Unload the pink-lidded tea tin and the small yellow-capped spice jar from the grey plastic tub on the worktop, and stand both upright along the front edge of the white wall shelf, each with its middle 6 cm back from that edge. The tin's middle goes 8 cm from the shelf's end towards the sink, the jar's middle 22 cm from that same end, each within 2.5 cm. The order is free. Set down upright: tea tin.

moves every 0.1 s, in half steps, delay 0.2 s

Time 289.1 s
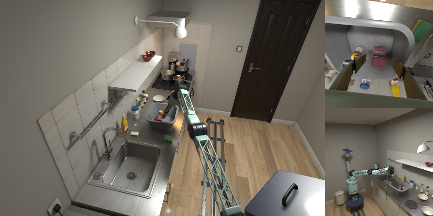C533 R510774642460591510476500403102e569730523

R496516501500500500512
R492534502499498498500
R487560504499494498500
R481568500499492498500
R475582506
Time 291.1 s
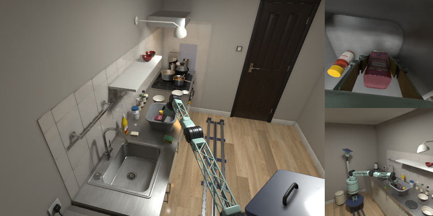C533 R499806644461592508481500402073e563739524

Re501498497
Re501498497
Re501498497
Re499502498
Re499502498
Re501498497
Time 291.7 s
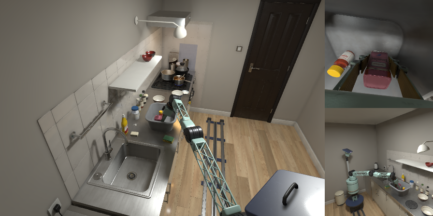C533 R499806644461592508480500402073e563739524

hold
R500494500e499494498
R500484500e500486500
R500470500e500472500
R500460500e500460500
R500450500e500454500
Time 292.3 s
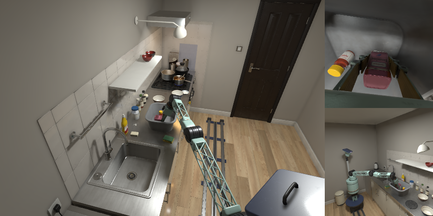C533 R499804644461592508481500402073e563737524

R500442500e500456500
R500438500e501460502
R500442500e501458502
R500450500e500454500
R500454500e502452499
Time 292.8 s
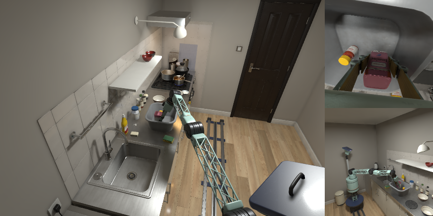C533 R499790644461592508480500402073e563725524

R501452502e502452499
R501450502e502452499
R500450500e500450500
R500452500e500450500
R500452500e500450500
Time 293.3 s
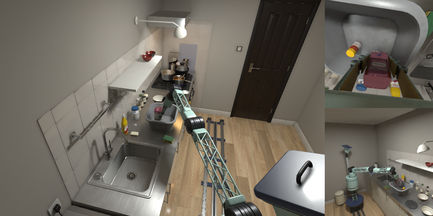C533 R499778644461592508480500402073e563713524

R500452500e500450500
R500450500e500452500
R501450502e500452500
R501450502e500450500
R500452500e502450499
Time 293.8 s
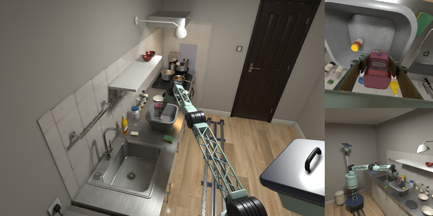C533 R499765644461592508480500402073e563700524

R500458500e502446499
R500468500e501448497
R501482502e501466497
R501492502
hold
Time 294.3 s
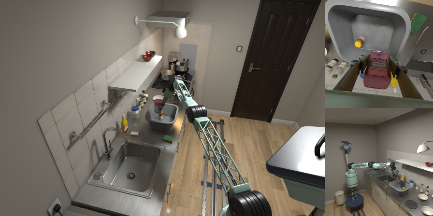C533 R499756644461592508481500402073e563689524

hold
hold
hold
B500498500
B500489500
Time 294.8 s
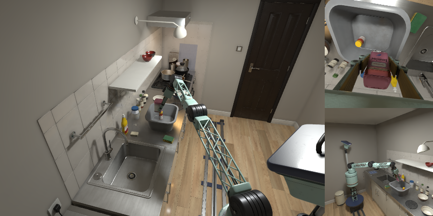C533 R499755644461592508481500402073e563689524

B500475500
B500460500
B500450500
B500446500
B500449500
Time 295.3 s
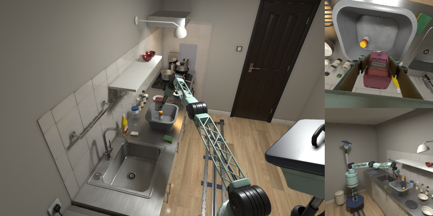C533 R502755656461592508480501402073e566688538

B500458500
B500472500
B500488500
hold
hold
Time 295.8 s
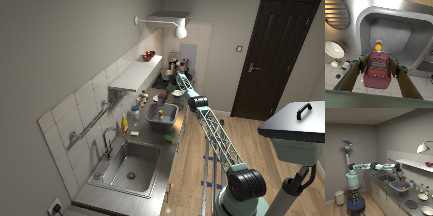C533 R507755676461592507481499402073e571690557

hold
hold
hold
R497480497
R493462492
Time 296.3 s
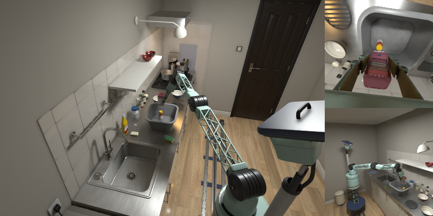C533 R507755676461592508481500402073e571689556

R491444486
R492440488e492486496
R492442488e493522504
R490434482e489532505
R489414470498498501500e491502497
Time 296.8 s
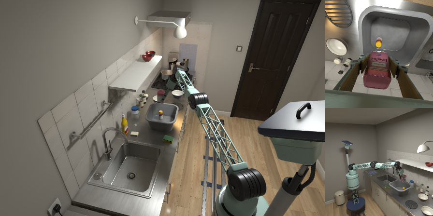C533 R505744674462592508480501402073e569685555

R489396464
R488392460498496501500
R488394460
R487394458499496503500
R486396456
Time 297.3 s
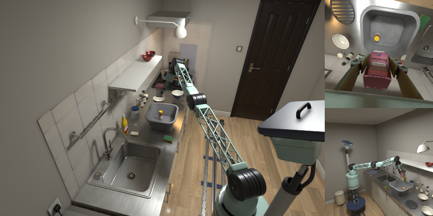C533 R502721667461592508482500402073e567678552

R486400454498496501500
R482402449496494501500
R485392444498494501500
R482394455
R475414447498496501500
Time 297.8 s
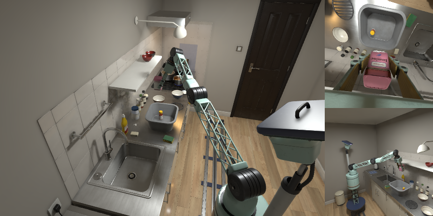C533 R498694655460592506485500401073e564662547

R479404439
R477402440500496500500
R472416437498494501500
R468414430
R452420440503498501500
